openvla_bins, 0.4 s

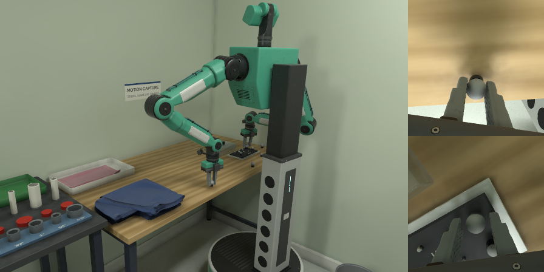R 304 62 2194, -9 92 39, 86 -12 49, 36. L 40 240 1603, -3 96 27, 81 -13 56, 23. Base. Camera 702, 3 -96 -27

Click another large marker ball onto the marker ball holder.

131 106 124 129 145 134 91 130 92 150 128 138 131 31 128 128 128
